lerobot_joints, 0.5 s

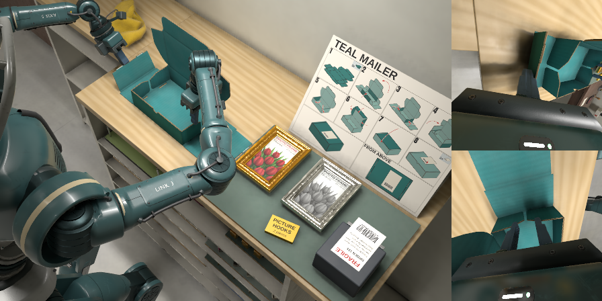R joints 75 19 -74 73 79 -95 143, 532 -72 70, -5 8 -100, -100 2 5, 33. L joints 75 53 -85 79 -70 64 -166, 540 248 44, 10 -51 -86, -10 -86 50, 0. Torso joints 342. Base. Camera -59 -721 1124, 42 40 -81, 67 -74 -1
{"right_j1.pos": 75.4, "right_j2.pos": 18.7, "right_j3.pos": -73.6, "right_j4.pos": 72.6, "right_j5.pos": 78.6, "right_j6.pos": -94.7, "right_j7.pos": 143.0, "right_grip.pos": 30, "left_j1.pos": 75.4, "left_j2.pos": 53.2, "left_j3.pos": -85.2, "left_j4.pos": 79.0, "left_j5.pos": -70.0, "left_j6.pos": 64.3, "left_j7.pos": -166.1, "left_grip.pos": 0, "t1.pos": 341.9, "forward.pos": 0.0, "left.pos": 0.0, "turn_left.pos": 0.0}

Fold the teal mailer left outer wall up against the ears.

{"right_j1.pos": 74.4, "right_j2.pos": 18.1, "right_j3.pos": -74.3, "right_j4.pos": 71.0, "right_j5.pos": 78.7, "right_j6.pos": -94.2, "right_j7.pos": 142.0, "right_grip.pos": 31, "left_j1.pos": 80.6, "left_j2.pos": 50.3, "left_j3.pos": -87.6, "left_j4.pos": 84.9, "left_j5.pos": -72.7, "left_j6.pos": 62.8, "left_j7.pos": -156.4, "left_grip.pos": 50, "t1.pos": 340.3, "forward.pos": -0.1, "left.pos": -0.2, "turn_left.pos": 0.0}
